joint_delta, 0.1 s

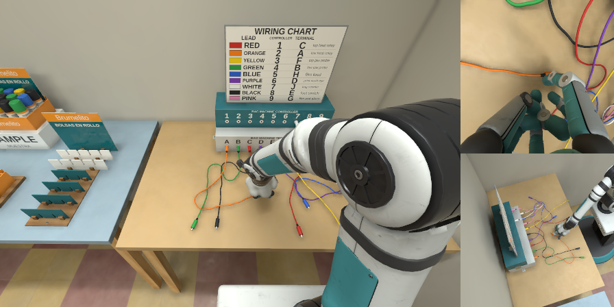R joints -16 9 133 -31 27 145, 492 67 882, 29 -16 -94, -21 -97 9, 26, tips 0 25 106, 27 -9 147, 16 23 147, 4 -10 125, 23 9 79. Torso joints 608. Base. Head 0 45. Camera 23 187 1557, 71 0 -71, 0 -100 0

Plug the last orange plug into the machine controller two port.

R505505494488506519508t500503493i500500500m500500500r507494488l497498513 B500500500
